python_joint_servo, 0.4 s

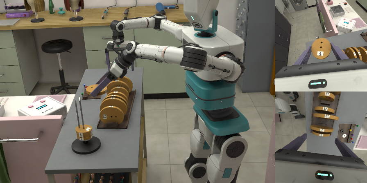R joints 98 77 -90 103 94 -98 -44, 412 -424 162, -1 0 -100, 94 -33 -1, 128. L joints 123 33 -112 102 -100 52 56, 609 76 296, 66 -24 -71, -35 -94 0, 84. Torso joints 403. Base. Camera 725 1531 994, -18 -88 -45, -97 23 -6
right.servo_j([1.714, 1.342, -1.567, 1.800, 1.639, -1.707, -0.773])
right.gripper.move(0.128)
left.servo_j([2.151, 0.573, -1.953, 1.775, -1.745, 0.907, 0.984])
left.gripper.move(0.084)
torso.move(0.403)
base.move(0.000, 0.000, 0.000)

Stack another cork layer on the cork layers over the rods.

right.servo_j([1.687, 1.345, -1.578, 1.805, 1.625, -1.672, -0.774])
left.servo_j([2.098, 0.460, -1.958, 1.539, -1.658, 0.888, 0.822])
left.gripper.move(0.072)
torso.move(0.402)
